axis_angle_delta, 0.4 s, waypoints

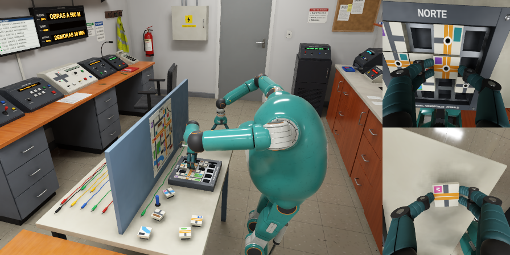R 358 -460 34, -1 -1 -100, -95 -32 1, 44, tips 0 -31 145, 12 30 146, -12 30 146. L 440 -27 50, 0 2 -100, -1 -100 -2, 44, tips 0 31 145, 12 -30 146, -12 -30 146. Base. Camera 85 1243 910, 25 -87 -43, -96 -27 -1

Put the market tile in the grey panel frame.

right position: 0.2 2.8 5.8; rotation: 0.00 -0.01 1.00 12.1; gripper: 2.9; thumb: 0.0 1.3 -0.3; index: 0.0 -1.1 -0.2; middle: 0.0 -1.0 -0.2
left position: 0.0 0.0 0.0; rotation: -0.90 0.38 0.20 0.1; gripper: 5.1; thumb: 0.0 0.4 0.0; index: 0.0 -0.4 0.0; middle: 0.0 -0.4 0.0
base: 0.0 0.0 0.0
